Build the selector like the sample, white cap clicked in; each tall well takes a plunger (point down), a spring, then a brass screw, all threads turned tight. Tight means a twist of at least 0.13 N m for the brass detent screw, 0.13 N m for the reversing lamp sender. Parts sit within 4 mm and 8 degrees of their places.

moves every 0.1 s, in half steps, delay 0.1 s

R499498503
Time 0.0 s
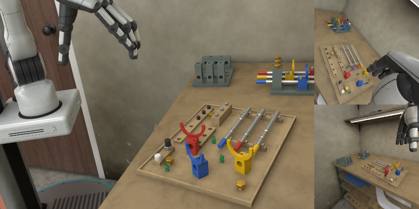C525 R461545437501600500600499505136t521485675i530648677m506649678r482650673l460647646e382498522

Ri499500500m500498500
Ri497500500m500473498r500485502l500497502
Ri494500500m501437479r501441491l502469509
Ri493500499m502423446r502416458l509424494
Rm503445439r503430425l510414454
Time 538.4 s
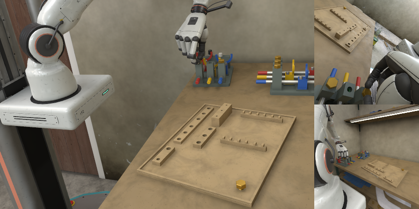C525 R530605573501600500446500416006t517546655i525583658m509564589r486561580l469559572e463501552

Rt514526487
R497500503
Rt509516493i503485491
Rt501503499i500497499
Rt500499500i500501500
Rt500498500i500501500
R496500502t500497500i500502499
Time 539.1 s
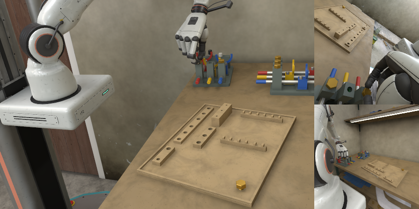C525 R530605573500600500445500416007t517546654i525585659m509564589r486561580l469559572e463501552

Rt500496500i500502500
Rt502493500i499509499m500499505r500498503l501498503
Rt505495500i499510498m500499508r500496505l500498505
Rt505498500i499507498m500499508r500496506l501496505
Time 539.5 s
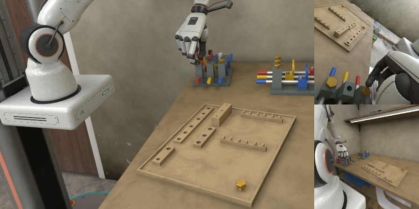C525 R530606573500600500445500416017t519539654i524593657m509563593r486559583l469558575e463501552

Rt504501500i500500499m500500509r500499508l501498506
Ri500498500m500500508r500500506l501500505
Rt502501500m500499506r500500506l501500505
Rm500500503r500500503
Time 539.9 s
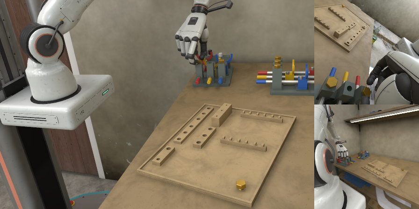C525 R530606573500600500445500416016t523540654i524594656m509562604r486557591l470556582e463501552

Ri500499500m500500502r500500503l500500502
Rl500500502
R497494499l500500501
R497486499
R497478495500498500500
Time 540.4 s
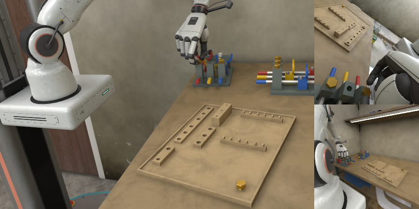C525 R530605573500600500445500416016t524541654i524593656m509562605r486557594l470555585e463501552

R499478483502492499500
R499484470504486498500
R498490457505480497500
R497494446506474495500
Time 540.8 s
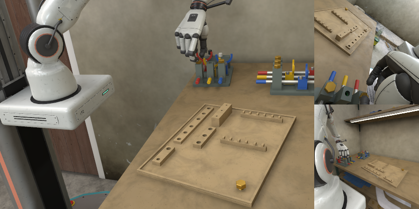C525 R530601569501600503452503412016t524541654i524593656m509562605r486557594l470555584e459494547

R497496437506470495500
R497498431507468497500
R499500430508466498500
R499502428508464498500
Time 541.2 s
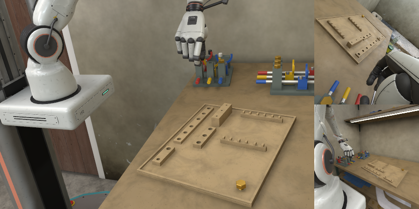C525 R530602555502600509474510404016t524541654i524593656m509562605r486557594l470555585e452483538

R499502428508464498500
R499504428508466498500
R499504428508466498500
R500504429506464499500
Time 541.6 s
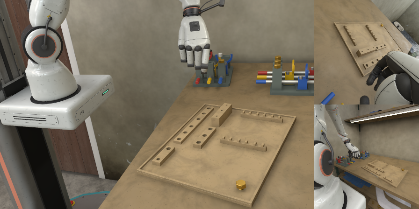C525 R531603540500598517501517402016t524541654i524593656m509562605r486557594l470555584e445476528

R501504427506464499500
R501506427504466500500
R501506427504466500500
R502504428504464500500
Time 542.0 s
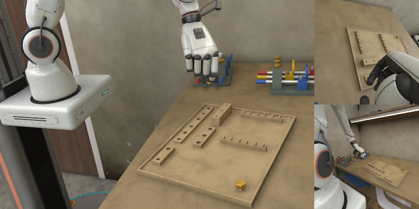C525 R531604524494597522528523407016t524541654i524593656m509562605r486557594l470555584e440472520

R502504428504464500500
R501506427503464501500
R501506427502464499500
R501504427502464499500
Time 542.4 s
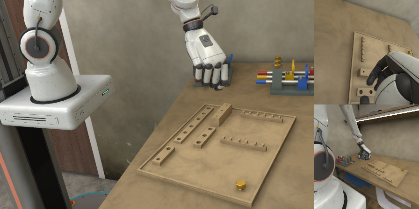C525 R532606509486596523553527419016t524541654i524593656m509562605r486557594l470555584e438471513

R502504428500464500500
R502506428500464500500
R502506428500466500500
R501504427499466498500
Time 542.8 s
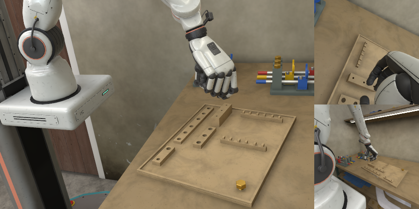C525 R532608493479596519573528438016t524541654i524593656m509562605r486557594l470555584e439471507

R502504428499464498500
R500506429498464496500
R501506431498464496500
R500504434498466496500
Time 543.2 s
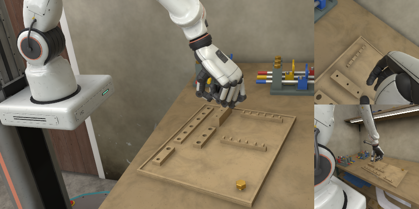C525 R533609477476596512588527460016t524541654i524593656m509562605r486557594l470555585e441473500

R499504432500466496500
R498506435499466494500
R498506435499466494500
R498506435499466494500
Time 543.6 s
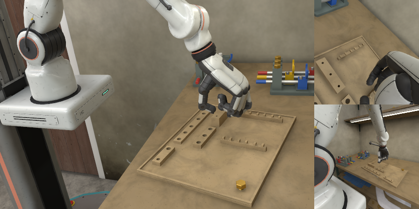C525 R534611462477597505596524485016t524541654i524593656m509562605r486557594l470555584e443476492

R498506433499464494500
R497506431500464491500
R498506433500466491500
R498506433501464493500
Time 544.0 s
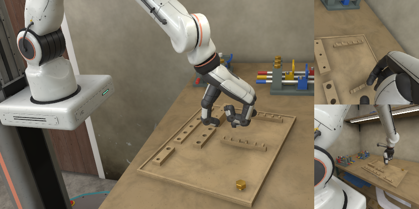C525 R534612446481598498598519511016t524541654i524593656m509562605r486557594l470555584e446481482

R497508431503464492500
R497508431505466491500
R497508431505466491500
R499508430503464492500
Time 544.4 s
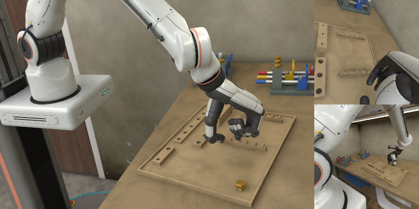C525 R534614431488599496592512538016t524541654i524593656m509562605r486557594l470555584e449489470

R499510430505464491500
R498512433505466491500
R498512433505468491500
R498510439506470493500
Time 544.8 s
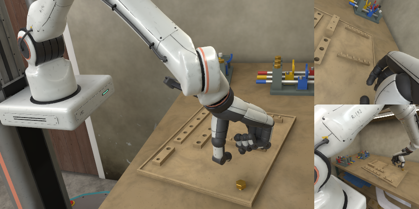C525 R535617416496600497578505562016t524541654i524593656m509562605r486557594l470555584e452503457

R498512448505474496500
R499512459505480497500
R498506477502490499500
R500502496500498500500
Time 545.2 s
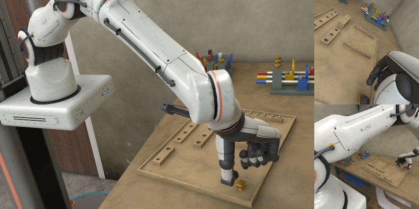C525 R535619405501600501566499575016t524541654i524593656m509562605r486557594l470555584e454517449

hold
R499498503
hold
hold
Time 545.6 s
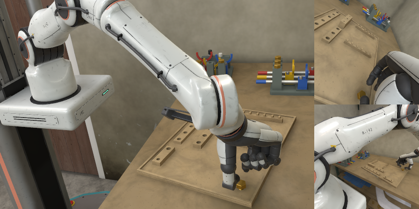C525 R535619405500600500566499575016t524541654i524593656m509562605r486557594l470555584e455517449

R499498503
R498496505
hold
hold
hold
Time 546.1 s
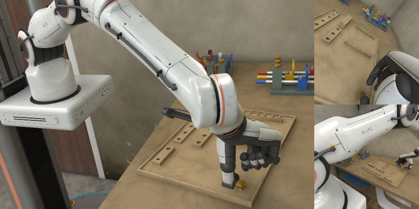C525 R535619405500600500566500575016t524541654i524593656m509562605r486557594l470555584e454517450

R498508496500496500500
R498514492501494497500
R499510494
R498500496500498500500
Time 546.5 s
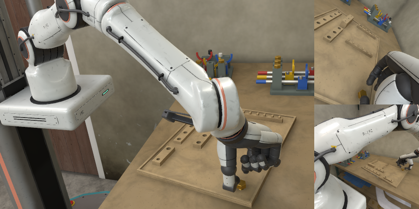C525 R535621404501600501564498577016t524541654i524593656m509562605r486557594l470555584e455520448

R498498501
hold
hold
hold
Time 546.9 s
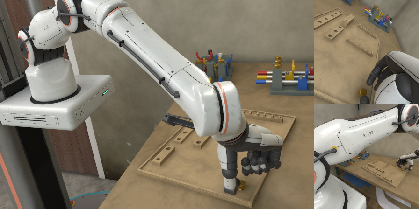C525 R535621404501600501563499578016t524541654i524593656m509562605r486557594l470555584e455521448

R501510502
R501520502498500501500
R499524503
R499516503
R499508503
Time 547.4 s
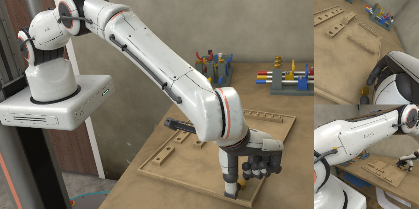C525 R535626404500600500563499578016t524541654i524593656m509562605r486557594l470555585e456523448

hold
R498498501
hold
Rt500502500i500497500
Rt500504500i500495500
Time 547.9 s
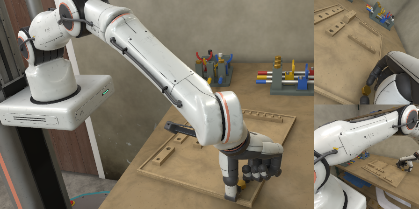C525 R535626404500600500563500578015t524541654i524593656m509562605r486557594l470555584e456523448

hold
Rt500503500i500495500
Rt500502500i500495500
Rt500502500i500495500
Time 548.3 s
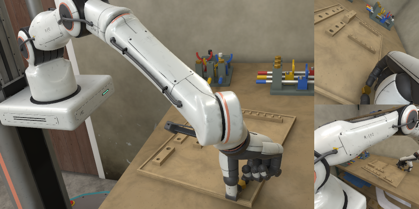C525 R535626404500600500563500578008t524545654i525587657m509562605r486557594l470555584e456523448

Rt500503500i501495500
Rt500500499i500499499
Rt501502499i501497498m500500497r500500497l500500498
Rt501505498i501495497m500499495r500500496l501501496
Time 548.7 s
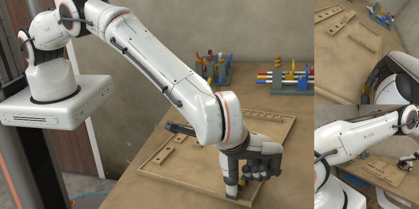C525 R535626404500600500563500578007t524545654i525585657m509562605r486557593l470555584e456523448

Rt501506498i501494497r500500496
Rt501507498i501493498m500500495r500500496l501501496
Rm500500495r500500496l501501497
Rr500500496l501501497
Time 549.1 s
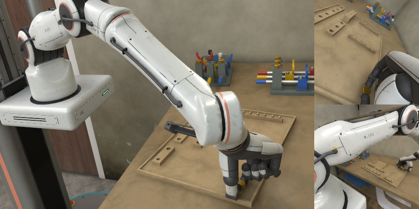C525 R535626404500600500563500578005t525546654i526584657m509562598r486557588l470557579e456523448

Ri501494497m500500496r500501496l500501497
Rm500500496r500501496l500501497
hold
Rm500501496r499501496l500501497
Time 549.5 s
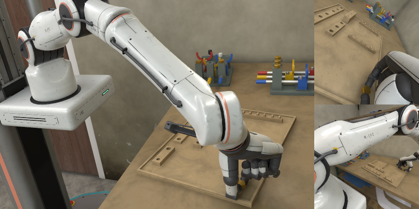C525 R535626404500600500563500578005t525546655i526583657m509562593r486558583l470558575e456523448

hold
R499494503
R499484503m500502498r500502499l500501499
R500474504
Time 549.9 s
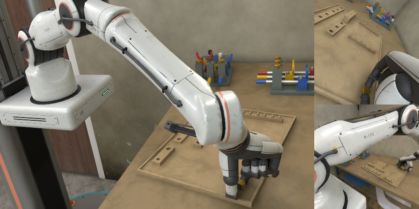C525 R535625404501600500563499578006t525546655i526583657m509563590r486559580l469559573e456523448

R499472518500496500500
R499476536500492500500r499502499
R501480555500488500500
R502482567500484500500
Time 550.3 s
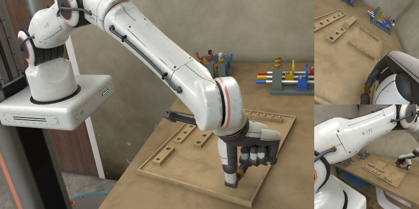C525 R536620411501600500559499581006t525546655i526583657m509564589r485561579l469560572e456516452

R502482581500480500500
R503480593501476502500
R502480600501476502500
R502482605501474502500
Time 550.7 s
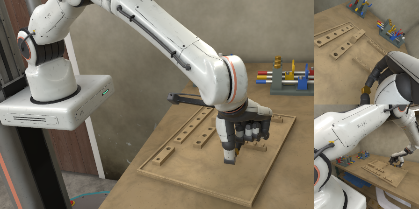C525 R536617430501600499544500590006t525546655i526583657m509564589r485561579l469560572e458505461

R503482607503474501500
R504482608503474501500
R503482607503474501500
R503484607503474501500
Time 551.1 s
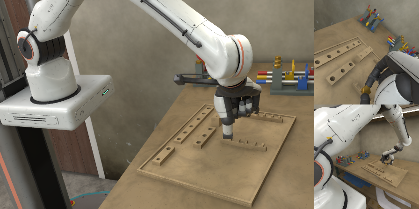C525 R537613453501600499526501597006t525546655i526583657m509564589r485561579l469560572e459497472

R503484607503474501500
R502484605501474502500
R503484607503474501500
R505486606503474501500
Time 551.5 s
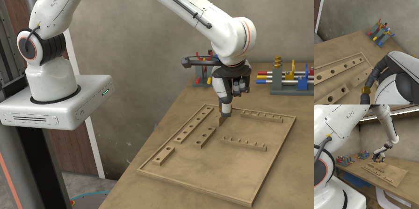C525 R538610477501600499506501600006t525546655i526583657m509564589r485561579l469560572e461492483

R504486604503476501500
R504484604503476501500
R504484604503474501500
R502486605503474501500
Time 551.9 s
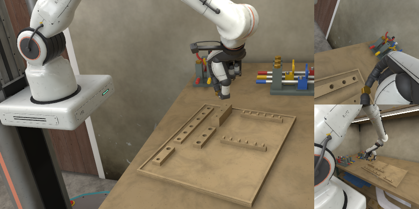C525 R539607500501600500486501599006t525546655i526583657m509564589r485561579l469560572e463490494

R502486605501476502500
R503486602501476502500
R504484604502474499500
R504486604502474499500
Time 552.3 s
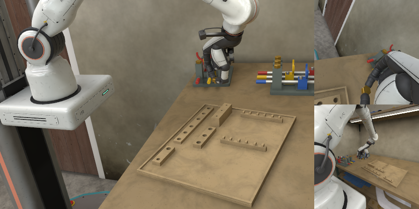C525 R540605524500600499467501594006t525546655i526583657m509564589r485561579l469560572e466491505

R503486602503476501500
R502488605503476501500
R502488605502474499500
R503488598502476499500
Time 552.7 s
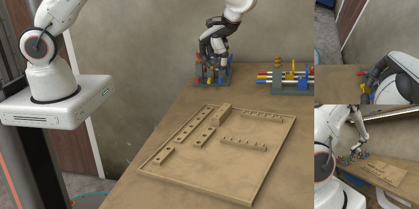C525 R541602547500600499449501586006t525546655i526583657m509564589r485561579l469560572e469494516

R503490591503478501500
R502494581502480499500
R501498570502482499500
R500500557502486499500
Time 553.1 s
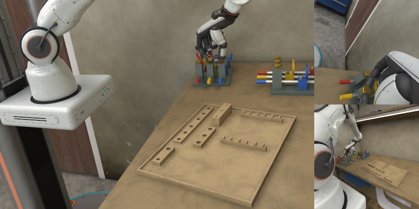C525 R542601566500600500436500577006t525546655i526583657m509564589r485561579l469560572e472500526

R500508538502492499500
R498514519502496499500
R498510505
hold
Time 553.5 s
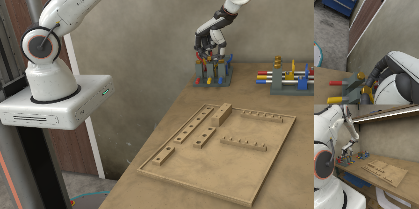C525 R542604571500600500433500574006t525546655i526583657m509564589r485561579l469560572e474503529

hold
hold
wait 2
R497498497
hold
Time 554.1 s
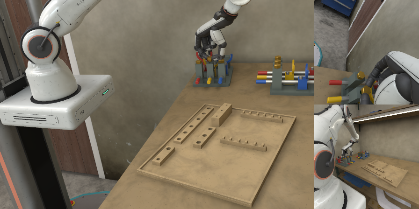C525 R542604571500600500433500574006t525546655i526583657m509564589r485561579l469560572e474503528

hold
hold
R497498497506500499500
R497498497511500499500
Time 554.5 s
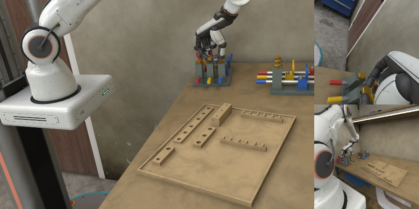C525 R542604571500600502433499574006t525546655i526583657m509564589r485561579l469560572e474502528

R497500497509498500500
R497504499
R497506499500500500500
R497504499
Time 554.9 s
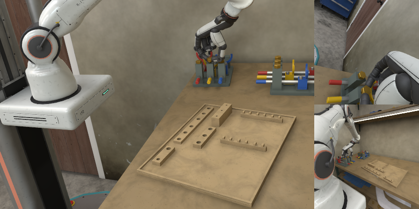C525 R542605571500600506432496573006t525546655i526583657m509564589r485561579l469560572e474503527

R497502499
R497502499
hold
hold
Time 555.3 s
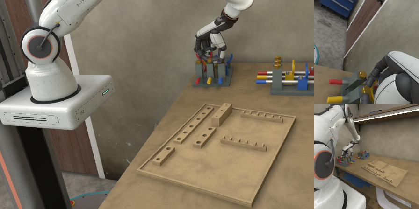C525 R542606571500600506432496574006t525547654i526584657m509564589r485561579l469560572e474503527

R497500497500508500500t501510496i502490495m500499501
R497500497500520500500t501511495i502489494
R498500496500548500500t501512495i502488494
R498500496501574497500i502488495
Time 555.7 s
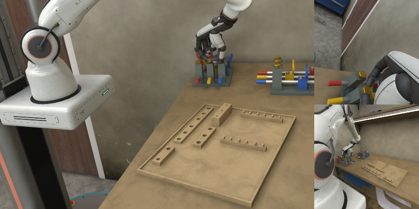C525 R542606571500600505447496585005t524547654i526583656m509564590r485561579l469560572e472499525

R496498495501586497500m500501499
R496498495501588497500
R496500495500588496500
R494500496500590496500
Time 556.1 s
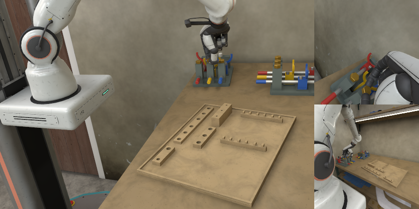C525 R543606570503600503510496599005t524547654i526583656m509564589r485561579l469560572e458484521

R494500496500590496500
R494500496500586496500
R494498496497580495500
R492500497497572497500
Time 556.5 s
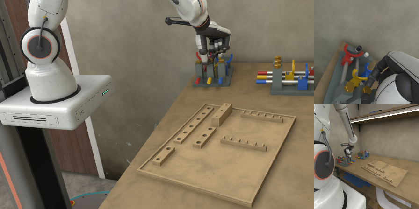C525 R543606570505600501569496573006t524547654i526583656m509564589r485561579l469560572e445475523

R492500497497558497500
R494500496498536496500
R495500498497520497500
R495500498497514499500
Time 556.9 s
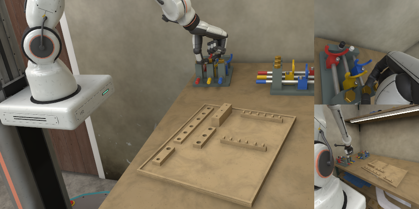C525 R542606569506600499588496548005t524547654i526583657m509564589r485561579l469560572e440473525

R495500498497512499500
R496500500
R496500500498504501500
R497500499500504500500
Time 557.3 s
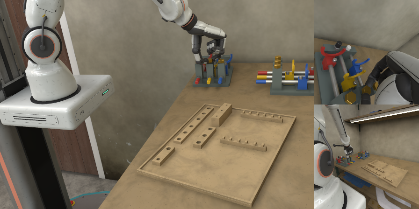C525 R542606569506600498590495542005t524547654i526583657m509564589r485561579l469560572e439472525

R497500499500504500500
R497500499498504501500
R497500499498504501500
R497498499498504501500
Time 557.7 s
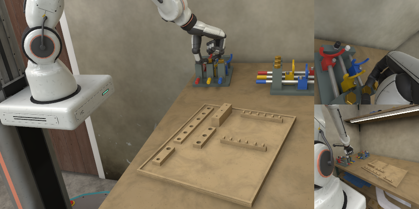C525 R542606569507600499591494540005t524547654i526583657m509564589r485561579l469560572e439472526

R497498499498504501500
hold
R496500500497506503500
R496498500497508503500t503512496e497500503
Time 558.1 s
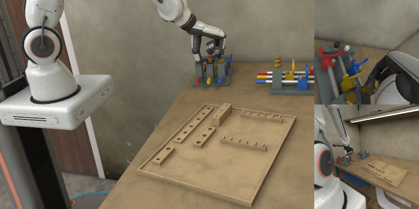C525 R542606569506600499592495539005t524547654i526583657m509564589r485561579l469560572e440471526

R496498500498508501500
R493492499496510502500
R496492500497512503500
R494492501497512503500
